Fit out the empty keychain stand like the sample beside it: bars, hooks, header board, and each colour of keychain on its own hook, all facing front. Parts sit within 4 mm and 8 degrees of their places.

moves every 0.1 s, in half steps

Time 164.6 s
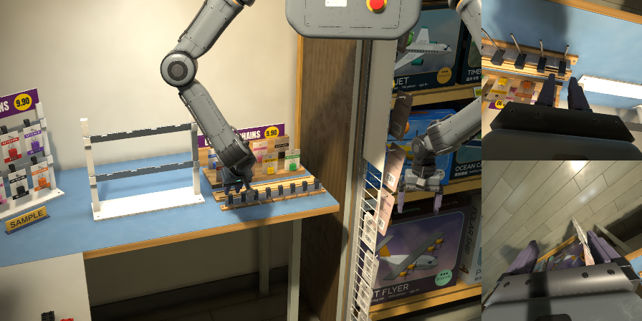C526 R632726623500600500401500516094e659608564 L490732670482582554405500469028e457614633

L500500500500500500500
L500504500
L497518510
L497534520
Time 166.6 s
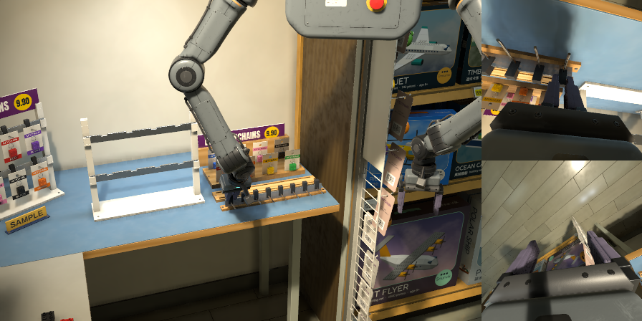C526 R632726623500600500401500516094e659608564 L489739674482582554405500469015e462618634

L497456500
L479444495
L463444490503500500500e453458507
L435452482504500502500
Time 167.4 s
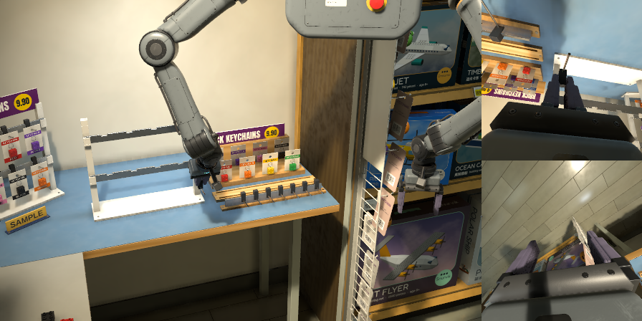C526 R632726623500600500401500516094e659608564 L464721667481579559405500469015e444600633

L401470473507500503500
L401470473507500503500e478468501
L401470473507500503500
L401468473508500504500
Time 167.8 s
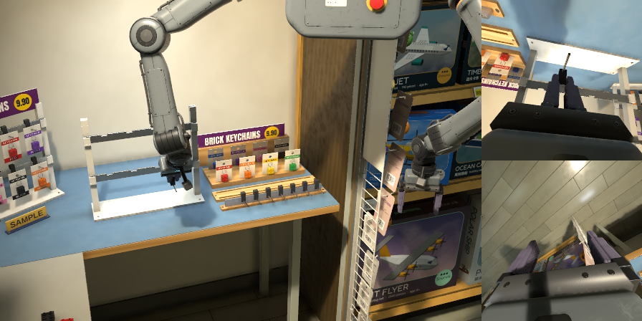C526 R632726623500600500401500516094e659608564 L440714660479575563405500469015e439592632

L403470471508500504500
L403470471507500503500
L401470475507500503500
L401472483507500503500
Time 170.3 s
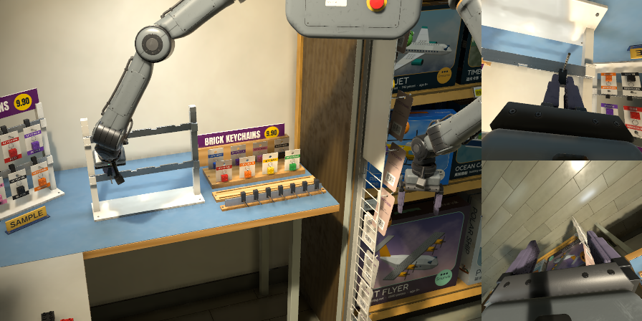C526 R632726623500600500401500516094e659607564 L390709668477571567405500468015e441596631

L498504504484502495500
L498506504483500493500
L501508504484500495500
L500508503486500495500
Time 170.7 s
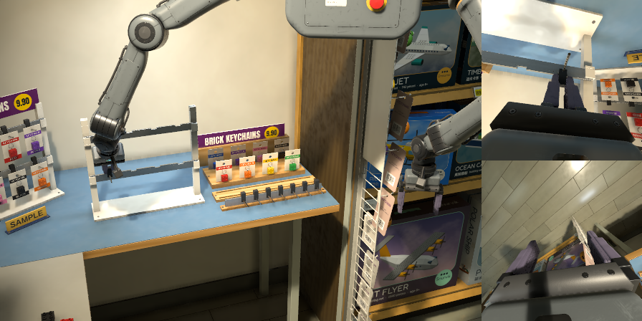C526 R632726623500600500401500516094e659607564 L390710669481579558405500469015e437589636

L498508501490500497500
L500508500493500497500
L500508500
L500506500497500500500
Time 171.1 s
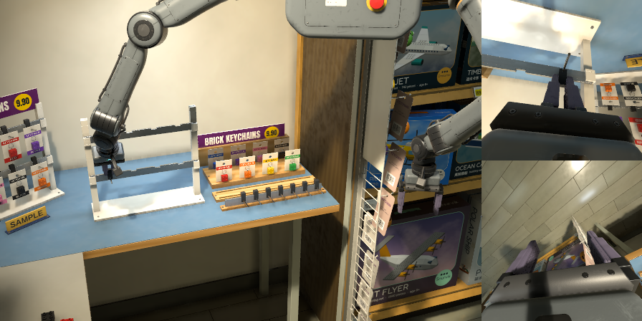C526 R632726623500600500401500516094e659607564 L389712669483583554405500469015e437589638

L500504500
hold
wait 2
L500500500500500500513
hold
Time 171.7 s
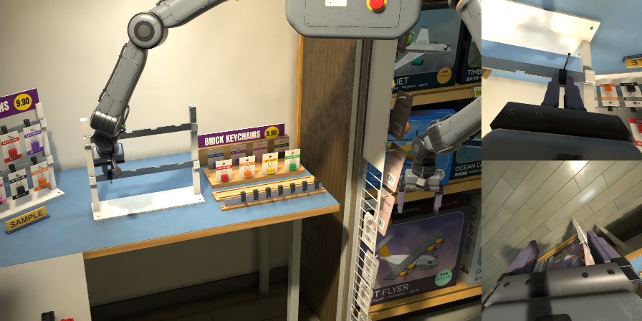C526 R632726623500600500401500516094e659607564 L389713669483583553405500469015e437589638

hold
hold
hold
hold
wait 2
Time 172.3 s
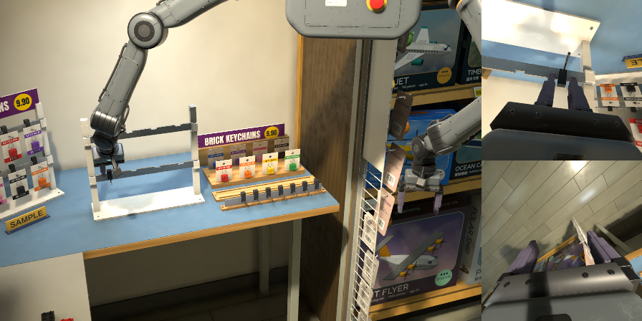C526 R632726623500600500401500516094e659607564 L389713669483583553405500469028e437589638

L509484486
L519470469
L534474448
L559490435
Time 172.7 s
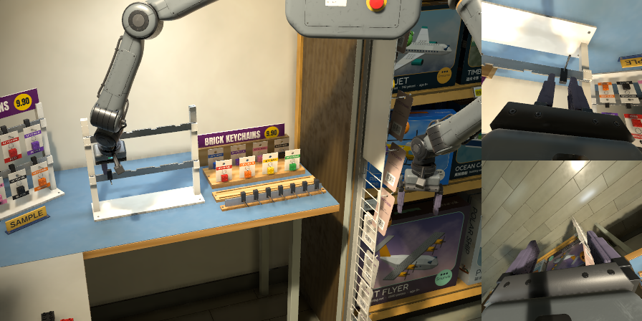C526 R632726623500600500401500516094e659607564 L394708662482583553405500469028e433582638

L580502437
L590508454e499500496
L594516484e502508503
L599522507
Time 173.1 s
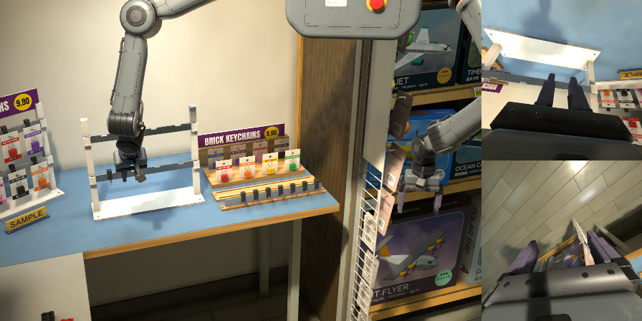C526 R632726623500600500401500516094e659608564 L413710653482583553405500469028e433581637

L601524521
L601524523502500499500
L599524525
L601524523
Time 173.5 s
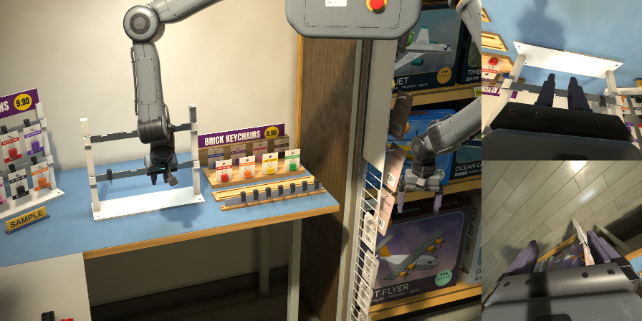C526 R632726623500600500401500516094e659608564 L435715657483583553405500469028e435586637

L600524526501500502500
L599526525e524544500
L599526525
L599524525
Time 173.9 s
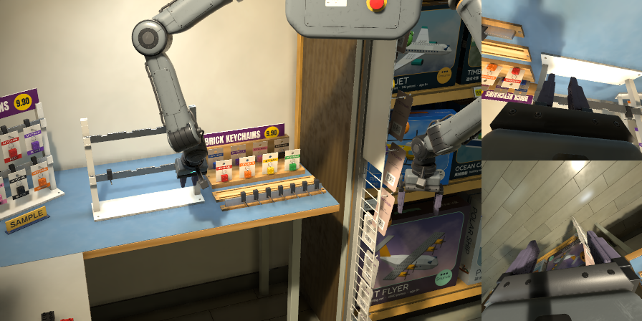C526 R632726623500600500401500516094e659608564 L457720663482582554405500469028e440595636

L600524522
L600524522
L601524523e546554499
L599524525e553556501
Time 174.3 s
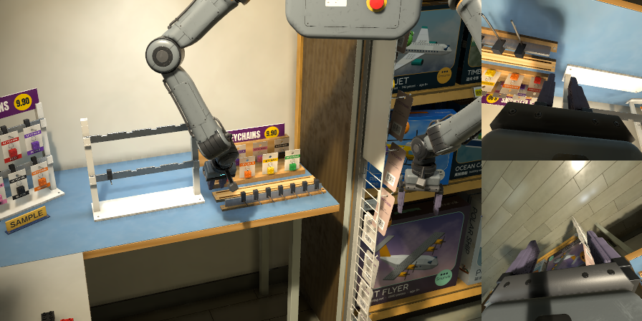C526 R632726623500600500401500516094e659608564 L479726668482582554405500469028e449606635

L594524524502500499500e554552500
L585524522
L566520519
L544514513
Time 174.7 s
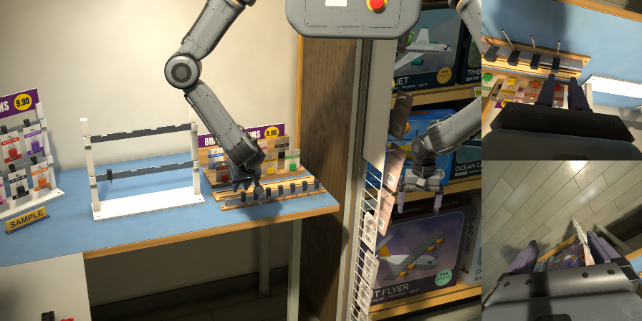C526 R632726623500600500401500516094e659608564 L498731673482582554405500469028e460616635

L519508506
L507502503
hold
hold
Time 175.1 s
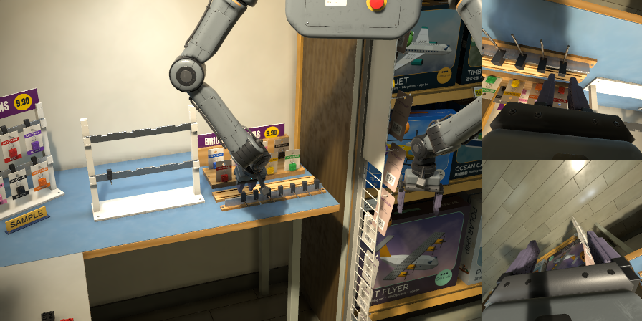C526 R632726623500600500401500516094e659607564 L501732674482582554405500469028e463618635

L494518509
L491536519
L494538519
L497530510
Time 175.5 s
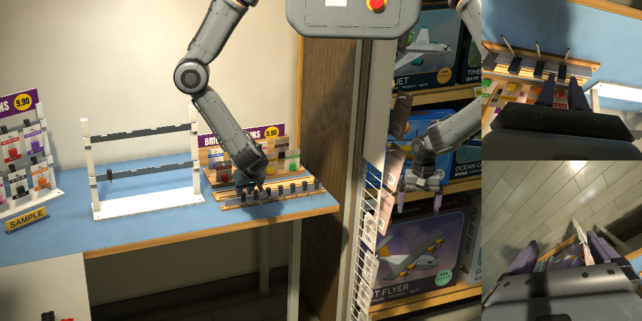C526 R632726623500600500401500516094e659608564 L500737676482582555405500469028e466620635

L498516504
hold
hold
hold
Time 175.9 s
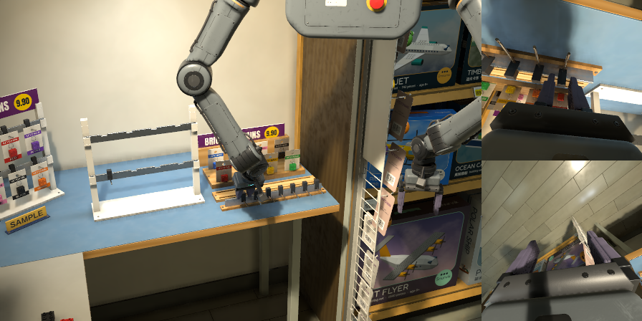C526 R632726623500600500401500516094e659607564 L499740677482582554405500469028e467621636

L500500500498498501472
hold
L502500499500500500500
hold
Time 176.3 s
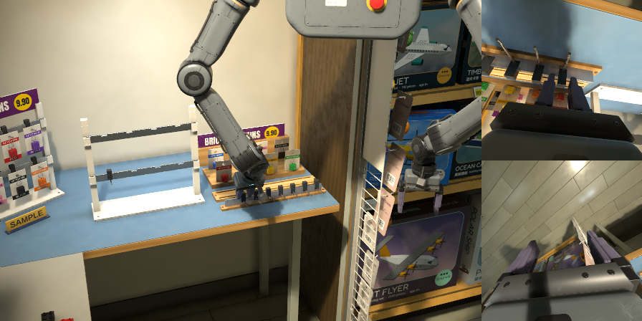C526 R632726623500600500401500516094e659607564 L500740677482582554405500468028e467621636

hold
hold
hold
hold
L500476500
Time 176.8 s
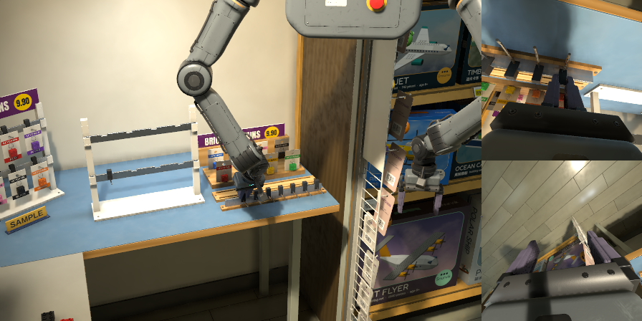C526 R632726623500600500401500516094e659607564 L500739677482582554405500468015e467621635

L497452500e464478509
L478444496503500500500e454468508
L459442490
L432450480506500501500
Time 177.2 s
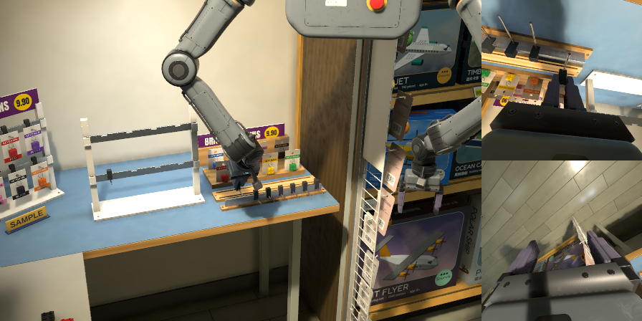C526 R632726623500600500401500516094e659607564 L493727675482582555405500468015e457614636

L408460475508500504500
L398466472508500504500
L398466472508500501500e454450498
L400466474508500501500e460452502
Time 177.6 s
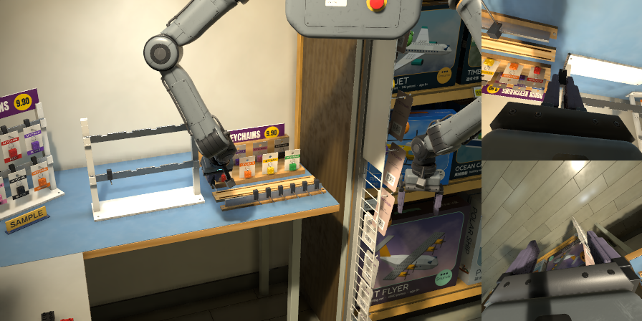C526 R632726623500600500401500516094e659608564 L474720670480578559405500468015e447603635

L398466472508500504500
L398466472508500504500
L398466472507500503500
L400466474507500503500
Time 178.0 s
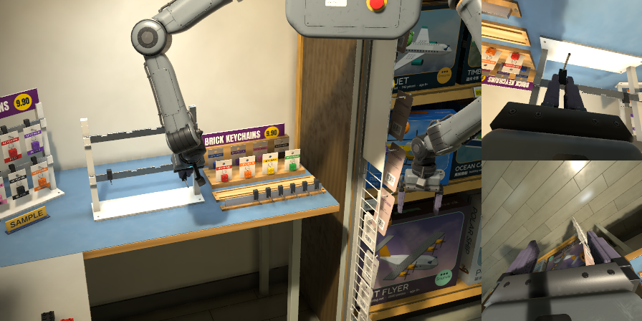C526 R632726623500600500401500516094e659608564 L449711663479574564405500468015e439593634

L400466474508500504500
L400468478507500503500
L403474489507500503500
L409484511e493486510
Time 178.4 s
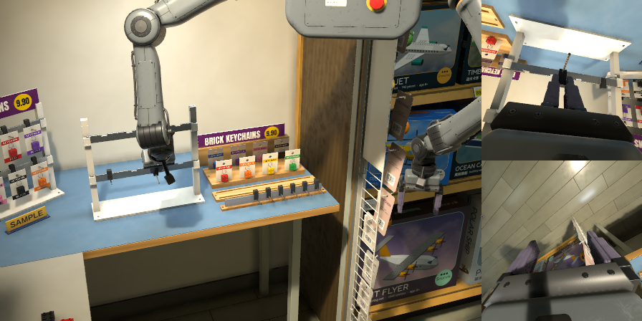C526 R632726623500600500401500516094e659608564 L427705660478570568405500469015e436587633

L421494530503500500500e494492519
L431500548
L439506549
L453508544
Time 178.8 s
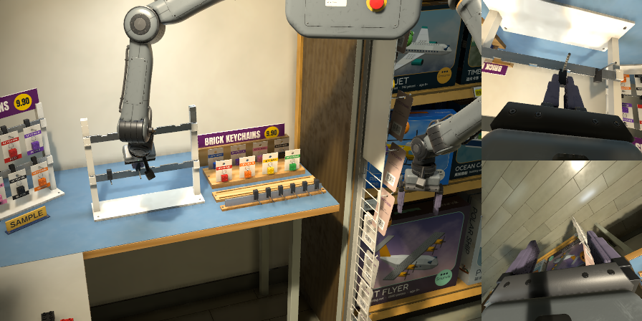C526 R632726623500600500401500516094e659608564 L412705670478569569405500469015e435585637

L466506532
L482502516
hold
L500500500
hold
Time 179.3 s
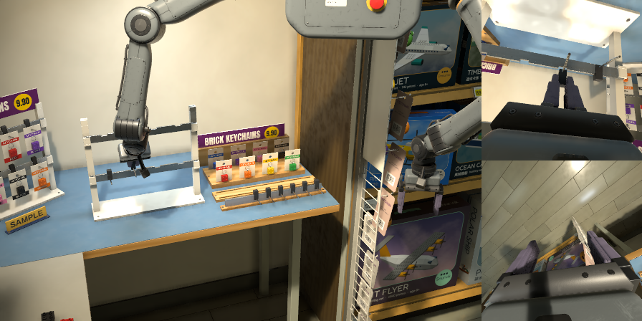C526 R632726623500600500401500516094e659608564 L409706673477569568405500469015e435586638

hold
L501504502
L501508504
L501510504501498502500
L501510502
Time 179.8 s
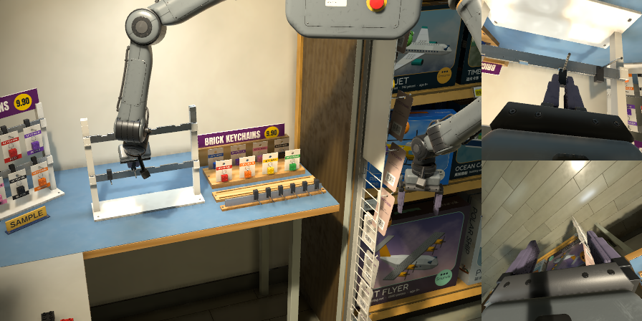C526 R632726623500600500401500516094e659608564 L409707674477569569405500468015e436587637

L503510500500500500500
L500506503
L498502504
L498502504497500500500
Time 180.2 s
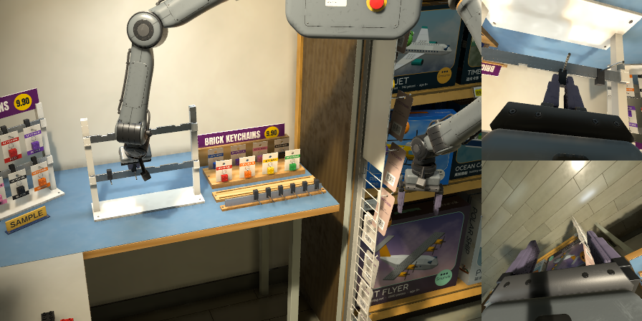C526 R632726623500600500401500516094e659608564 L409709674477569569405500468015e437588637

L498502504490500497500
L496502505486500495500
L496504505485500496500
L499506506485500496500
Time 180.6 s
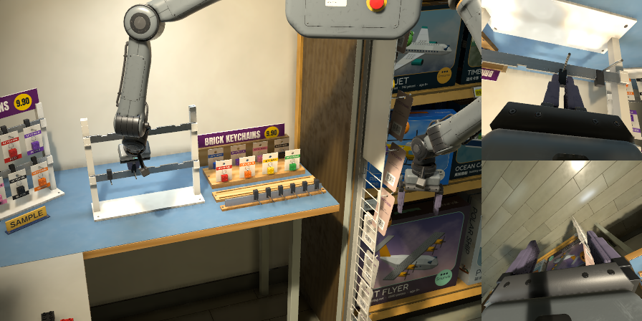C526 R632726623500600500401500516094e659608564 L409709674479575563405500468015e434584641

L499508506486500495500
L499508506488500494500
L498508504490500497500
L500508503493500497500
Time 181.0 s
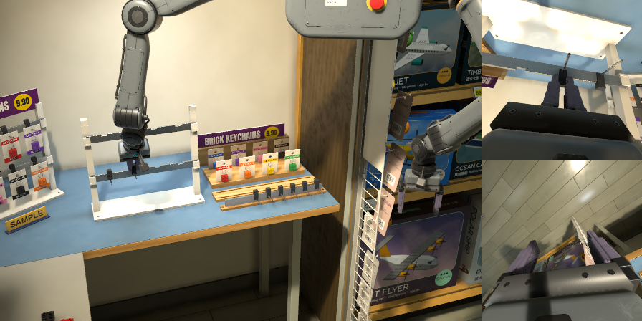C526 R632726623500600500401500516094e659608564 L408711675482582554405500468015e433580644

L501508502
L501508502
L501506502500500500500
hold
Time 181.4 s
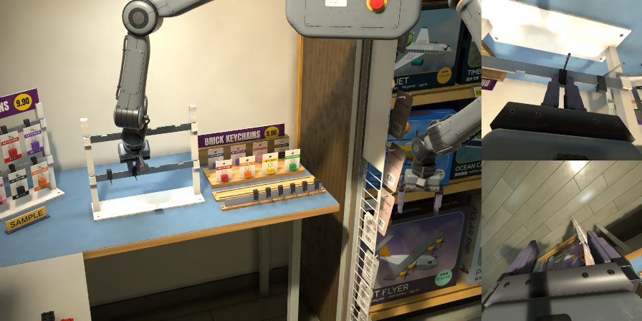C526 R632726623500600500401500516094e659608564 L409713675482583553405500468015e433581644

hold
L500500500
hold
hold
hold
L500500500500500500513
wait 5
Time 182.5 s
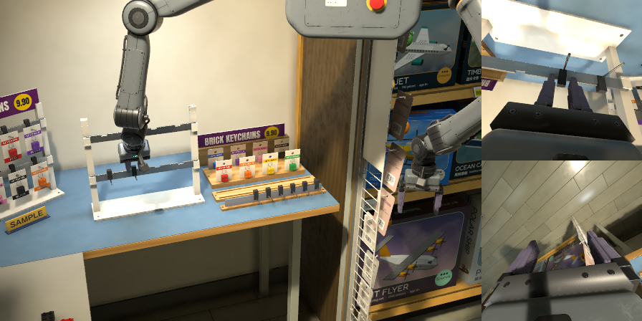C526 R632726623500600500401500516094e659608564 L409713675482583553405500468028e433581644

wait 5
L501500502
hold
hold
hold
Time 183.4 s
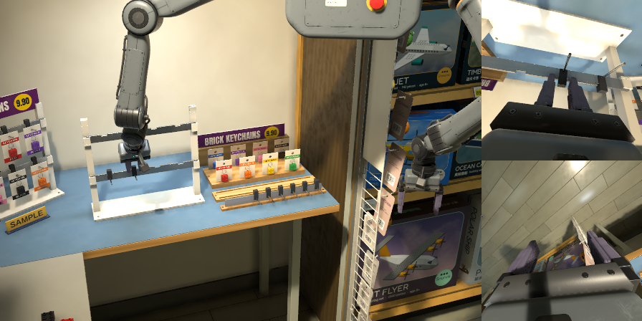C526 R632726623500600500401500516094e659608564 L409713675482583553405500468028e433581644

L507482485
L515468467
L536476444
L562492433
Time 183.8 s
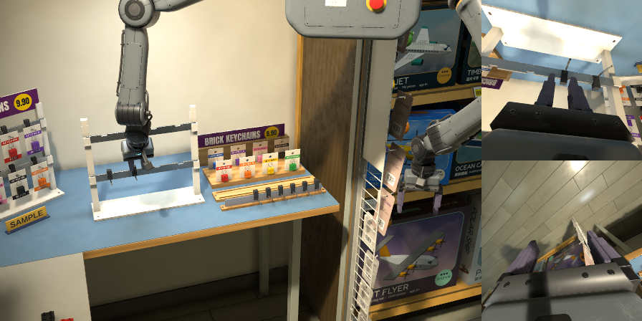C526 R632726623500600500401500516094e659608564 L415708667482583552405500468028e431576644

L582504436
L592510453
L600518485
L603526509
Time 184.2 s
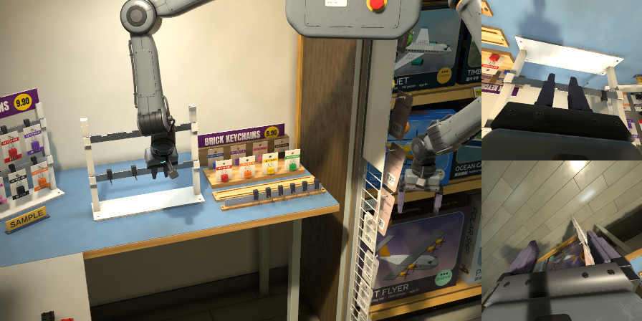C526 R632726623500600500401500516094e659608564 L436711659482583552405500468028e433580640

L602528522
L602528522e522548496
L602528522501500502500e528552497
L604526524
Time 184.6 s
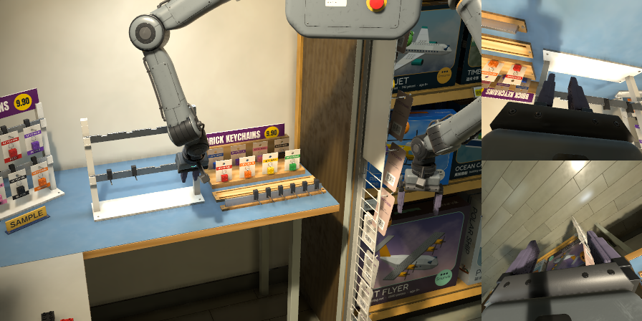C526 R632726623500600500401500516094e659608564 L458717664481583553405499468028e438591638

L604526524502500499500
L602528525
L601528523
L602528522
